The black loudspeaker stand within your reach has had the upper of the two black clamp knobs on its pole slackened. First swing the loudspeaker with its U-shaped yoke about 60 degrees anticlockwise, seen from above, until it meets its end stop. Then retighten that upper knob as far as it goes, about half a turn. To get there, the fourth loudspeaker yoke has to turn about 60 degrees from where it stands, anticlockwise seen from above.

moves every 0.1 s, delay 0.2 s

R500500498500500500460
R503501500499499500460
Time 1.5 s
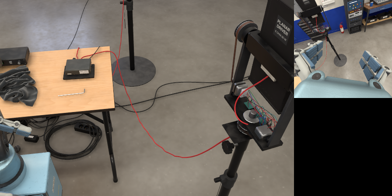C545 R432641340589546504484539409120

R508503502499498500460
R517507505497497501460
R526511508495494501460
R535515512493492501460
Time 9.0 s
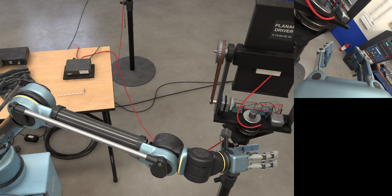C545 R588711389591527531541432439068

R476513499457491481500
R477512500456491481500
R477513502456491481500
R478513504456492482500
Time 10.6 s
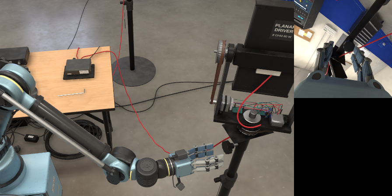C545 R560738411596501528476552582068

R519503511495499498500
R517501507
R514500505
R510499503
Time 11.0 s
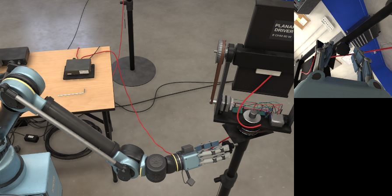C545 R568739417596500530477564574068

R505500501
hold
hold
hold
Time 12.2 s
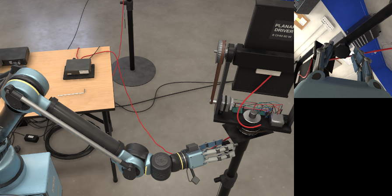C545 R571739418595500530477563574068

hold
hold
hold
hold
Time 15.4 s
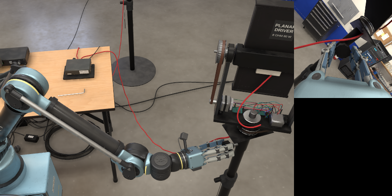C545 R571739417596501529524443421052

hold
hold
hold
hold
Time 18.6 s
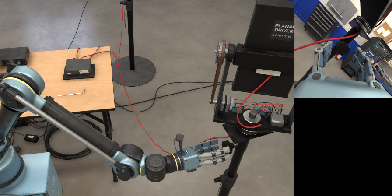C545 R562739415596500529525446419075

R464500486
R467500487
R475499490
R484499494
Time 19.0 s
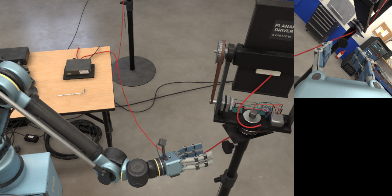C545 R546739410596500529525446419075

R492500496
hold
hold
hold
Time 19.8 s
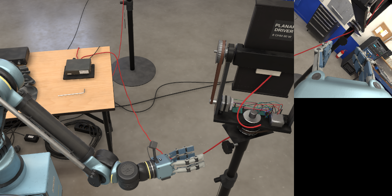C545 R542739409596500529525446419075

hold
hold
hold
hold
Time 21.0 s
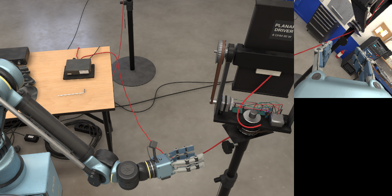C545 R542739409596500529525446419075

hold
hold
hold
hold
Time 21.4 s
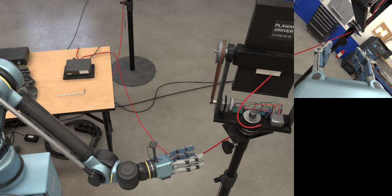C545 R542739409596500529525446419075

hold
hold
hold
hold
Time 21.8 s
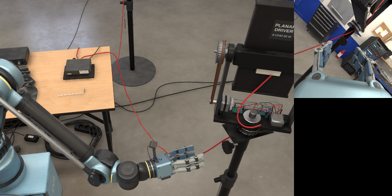C545 R542739409596500529525446419075

hold
hold
hold
hold
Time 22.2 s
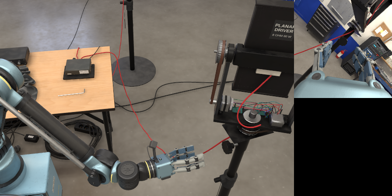C545 R542739409596500529525446419075

hold
hold
hold
hold
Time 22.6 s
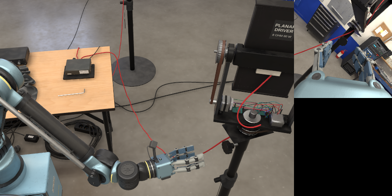C545 R542739409596500529525446419075

hold
hold
hold
hold
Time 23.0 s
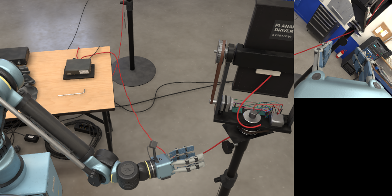C545 R542739409596500529525446419075

done
